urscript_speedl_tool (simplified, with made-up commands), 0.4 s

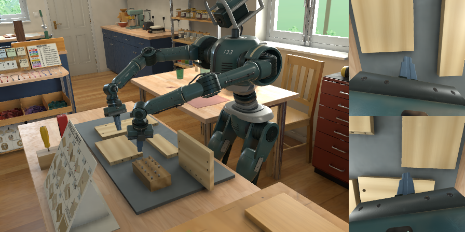R -326 668 1551, 13 96 -23, -71 -7 -70, 0. L -190 664 1297, -13 97 23, 97 7 24, 0. Base. Camera 737, -2 37 93, 100 5 0

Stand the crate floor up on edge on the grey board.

right: speedl(in_tool([-0.007, 0.008, 0.033, 0.00, 0.00, 0.00]), a=5)
right: rq_move(254)
left: speedl(in_tool([-0.004, -0.002, 0.035, 0.00, 0.00, 0.00]), a=5)
left: rq_move(255)
set_base([0.000, 0.000, 0.000])
